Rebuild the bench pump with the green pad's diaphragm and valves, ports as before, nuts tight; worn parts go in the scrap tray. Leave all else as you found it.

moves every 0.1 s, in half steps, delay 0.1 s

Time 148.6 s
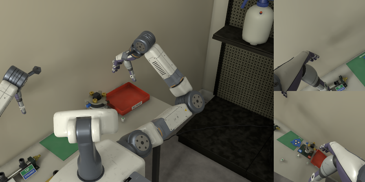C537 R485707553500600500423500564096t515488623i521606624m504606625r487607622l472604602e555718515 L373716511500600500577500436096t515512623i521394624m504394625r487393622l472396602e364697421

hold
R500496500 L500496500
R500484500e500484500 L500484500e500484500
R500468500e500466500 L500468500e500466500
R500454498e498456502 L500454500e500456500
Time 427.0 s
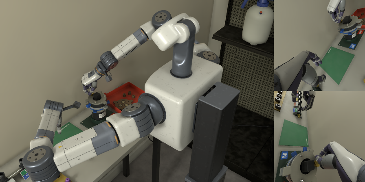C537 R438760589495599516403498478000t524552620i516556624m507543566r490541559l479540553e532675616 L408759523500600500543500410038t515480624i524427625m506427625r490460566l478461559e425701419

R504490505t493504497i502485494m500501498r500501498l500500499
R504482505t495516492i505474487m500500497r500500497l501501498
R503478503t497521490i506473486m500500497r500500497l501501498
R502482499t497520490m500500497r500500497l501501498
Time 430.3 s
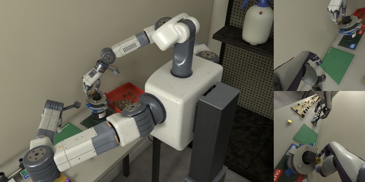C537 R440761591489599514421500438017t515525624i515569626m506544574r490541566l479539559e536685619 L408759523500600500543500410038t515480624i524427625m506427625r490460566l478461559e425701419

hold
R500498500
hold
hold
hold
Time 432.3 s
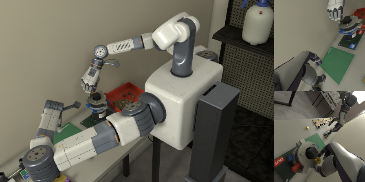C537 R440761591484598506464500407017t515525624i515569626m506544574r490541566l479539559e532697617 L408759523500600500543500410038t515480624i524427625m506427625r490460566l478461559e425700419

R501500502500496500500
hold
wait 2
Rt500504500i500494500
hold
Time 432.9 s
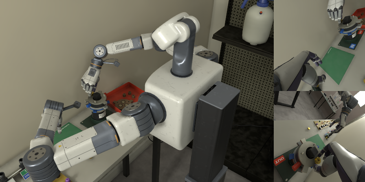C537 R440761591484598506466500406017t515525624i515569626m506544574r490541566l479539559e532697616 L408759523500600500543500410038t515480624i524427625m506427625r490460566l478461559e425700419

Ri500493500
Rt500503501i500498500
hold
Rt500509497i502485495m500500499r500500499l500500499
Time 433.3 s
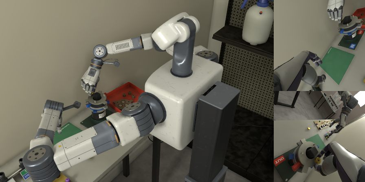C537 R440761591484598506466500406011t515528624i515564626m506544574r490541566l479539559e532697616 L408759523500600500543500410038t515480624i524427625m506427625r490460566l478461559e425700419

Rt502521492i505473490m500500497r500500497l500500497
Rt503530487i507465484
R500500500500506500500i505467484m500500497r500500497
R503500500500520500500t503530488i502467484m500500497r499500497l501501498
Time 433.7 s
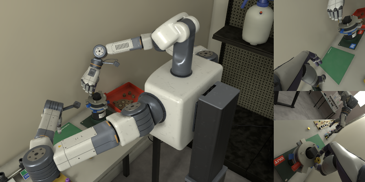C537 R439761591484599506466500406008t515530624i518561626m506544571r491541564l479539557e531697616 L408759523500600500543500410038t515480624i524427625m506427625r490460566l478461559e425700419

R501498502500532500500t505531487m500500497l501501498
R498498501500538500500m500500497r500500497l501501498e519474513
R497498503500538500500t508531487m500500497l500500498
R497498503503540500500t510531487i505468485m500500497r500501497l500500498
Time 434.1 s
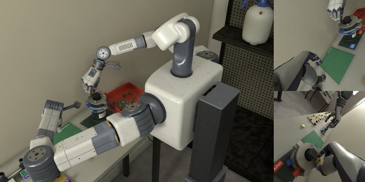C537 R440761590486599509446500416008t511529624i517561626m507544568r490541560l479541554e535695618 L408759523500600500543500410038t515480624i524427625m506427625r490460566l478461559e425701419

R497498503503542500500
R495498507501540502500i505469485m500500497r500501497l500501498
R493498511501540502500e497446497
R500502503500500500500t498522489i504475486m500501498r500501498
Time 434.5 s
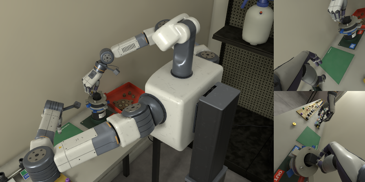C537 R439762588493599511425502434000t524544620i519547621m507544565r490542557l478541552e536688619 L408759522500600500543500410038t515480624i524427625m506427625r491460566l478461559e425701418

R514494504t493514494i503481490m500501498l500501499
Rt492506498i502488494r499501499
hold
Rt490495504i502489494
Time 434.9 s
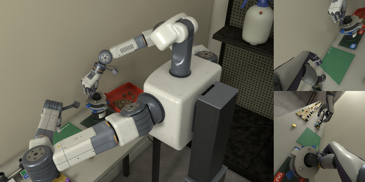C537 R440764588493600506427499432000t528565610i520536617m507547564r490542556l477542551e535690619 L408759523500600500543500410038t515480624i524427625m506427625r491460566l478461559e425701419

Rt490493505r500501500
Rt486467516i496517507m500498502r500500502l501499502
Rt487471517i497513506m499497511r500497510l502497509
R491482484i496512505r500497510
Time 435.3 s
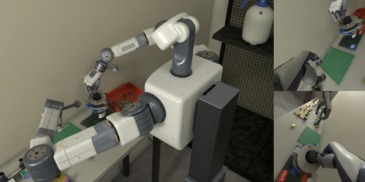C537 R442763591498600503422501438000t528558615i519539619m507545565r490543557l478541552e536689619 L408759524500600500543500410038t515480624i524427625m506427625r491460566l478461559e425701419

R492476481t489488506
R489466481t490499502i497512505
R483456483t492508498i498506501m500501501
R485456494t500523492i501489494m500500498r500500498l500500498
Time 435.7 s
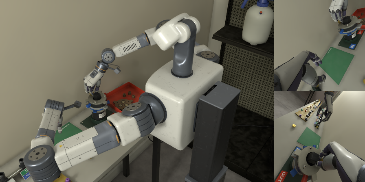C537 R441762588494600505425499434000t516537626i517548623m506543574r490540566l479539560e537689620 L408759523500600500543500410038t515480624i524427625m506427625r490460566l478461559e425701418

Rt502535483i504477487m500500497r500500497
Rt495537481i502477487m500500497r500500497l501500497
Ri496478488m500500497r500500497l501501497
R506490508t500529484i502473485m500500497l501500498
